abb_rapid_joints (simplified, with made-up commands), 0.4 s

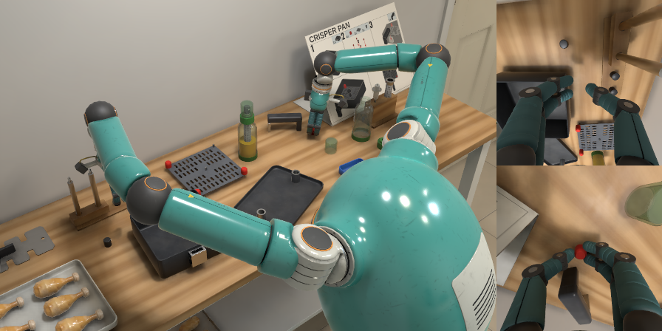R joints 81 105 -59 112 102 -75 -86, 446 -410 23, 9 5 -100, -43 90 0, 11, tips 0 -15 146, 12 13 147, -12 14 147. L joints 126 58 -93 61 -70 93 5, 630 245 120, 0 0 -100, 91 -42 -1, 18, tips 0 18 146, 12 -17 146, -12 -17 146. Torso joints 404. Base. Camera -287 895 1068, 47 -62 -63, -80 -60 -2
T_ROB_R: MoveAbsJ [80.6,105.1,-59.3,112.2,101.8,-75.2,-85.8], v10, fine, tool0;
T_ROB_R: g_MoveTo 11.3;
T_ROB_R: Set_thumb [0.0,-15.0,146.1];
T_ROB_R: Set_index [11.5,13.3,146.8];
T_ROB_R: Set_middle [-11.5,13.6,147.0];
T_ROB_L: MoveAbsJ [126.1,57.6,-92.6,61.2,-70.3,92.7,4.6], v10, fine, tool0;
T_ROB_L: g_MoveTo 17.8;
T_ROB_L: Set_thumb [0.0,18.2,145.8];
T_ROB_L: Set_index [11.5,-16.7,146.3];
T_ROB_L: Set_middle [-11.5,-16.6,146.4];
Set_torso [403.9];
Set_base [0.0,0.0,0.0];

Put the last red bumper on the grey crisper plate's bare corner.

T_ROB_R: MoveAbsJ [95.6,98.4,-59.4,107.6,103.6,-89.0,-76.9], v300, fine, tool0;
T_ROB_R: g_MoveTo 0.0;
T_ROB_R: Set_thumb [0.0,-3.3,141.0];
T_ROB_R: Set_index [11.5,5.3,143.5];
T_ROB_R: Set_middle [-11.5,5.0,143.7];
T_ROB_L: MoveAbsJ [126.2,57.5,-92.6,60.9,-70.3,92.8,4.5], v10, fine, tool0;
T_ROB_L: g_MoveTo 17.7;
T_ROB_L: Set_thumb [0.0,18.4,145.8];
T_ROB_L: Set_index [11.5,-16.3,146.3];
